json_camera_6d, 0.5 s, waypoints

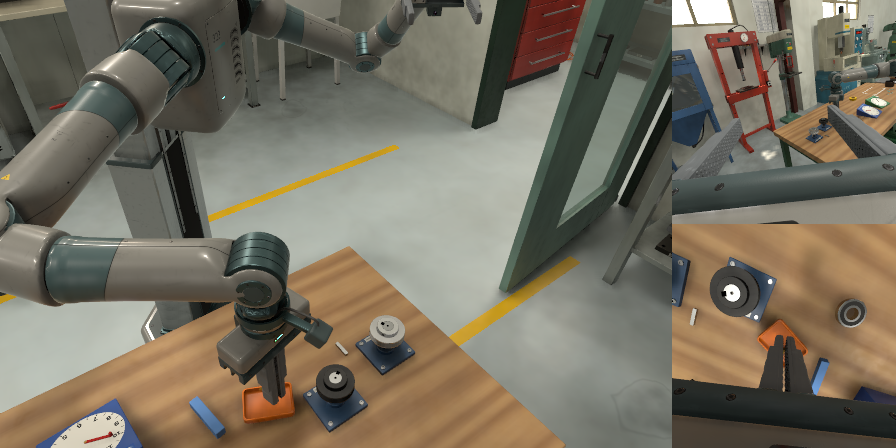R -94 253 729, -1 77 63, -62 49 -61, 4. L 227 -435 1010, -2 69 -72, -100 -1 3, 128. Camera 716, 1 -77 -64
{"right": {"position": [-0.094, 0.253, 0.729], "rotation": [0.782, 0.400, -0.478, -0.623, 0.493, -0.607], "gripper": 0.004}, "left": {"position": [0.227, -0.435, 1.010], "rotation": [-0.016, -0.725, -0.689, -1.000, -0.006, 0.029], "gripper": 0.128}}

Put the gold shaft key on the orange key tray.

{"right": {"position": [-0.094, 0.272, 0.743], "rotation": [0.782, 0.400, -0.478, -0.623, 0.493, -0.607], "gripper": 0.000}, "left": {"position": [0.228, -0.435, 1.010], "rotation": [-0.017, -0.726, -0.688, -1.000, -0.005, 0.030], "gripper": 0.128}}
